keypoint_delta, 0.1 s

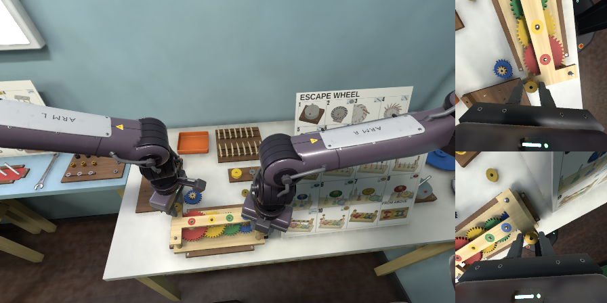R 93 570 220, 0 100 0, 93 0 -36, 32. L -149 569 281, 0 100 0, -29 0 -96, 32. Base. Head -6 49. Camera 667, 0 75 66, 100 0 0

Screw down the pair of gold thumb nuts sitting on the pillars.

R500500501497499473503499524 L500500500526500499476501501 B500500500
